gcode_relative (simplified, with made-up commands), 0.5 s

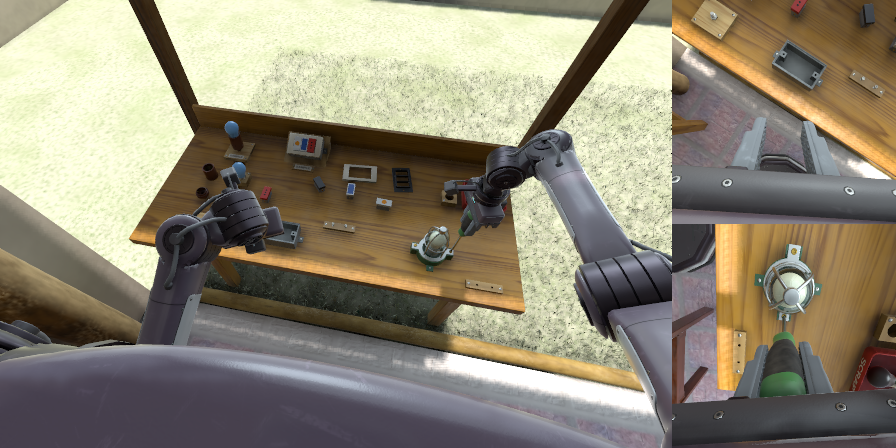R 600 -228 175, 0 0 -100, 97 24 0, 29. L 419 242 274, 37 20 -91, 48 -88 0, 34. Base. Head 11 57. Camera 123 14 840, 53 11 -84, 20 -98 0

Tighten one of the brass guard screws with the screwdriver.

T1 G91 G1 X0.5 Y-0.3 Z5.2 A0.3 B0.0 C41.3 S0.2
T2 G91 G1 X-0.1 Y-0.3 Z0.1
